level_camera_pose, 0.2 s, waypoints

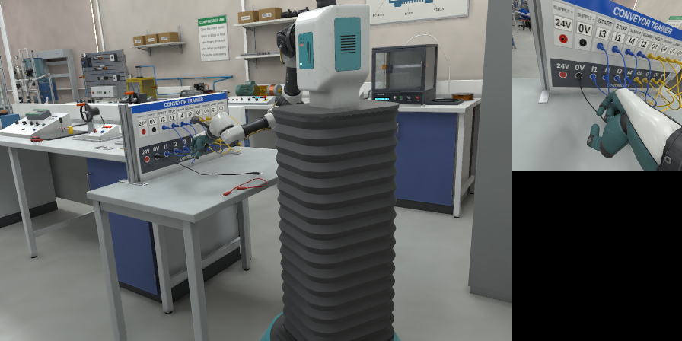R -286 371 1748, -46 89 -2, -39 -19 90, 9, tips 18 30 106, 18 64 108, 7 44 74, -10 40 66, -21 39 59. Base. Camera 1256, -1 25 97, 100 6 0
R428593687454589498461481590009t500500500i500500500m500500500r500500500l500500500 B500500500

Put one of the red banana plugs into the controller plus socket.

R431593685461592499447478582009i500501500l501500499
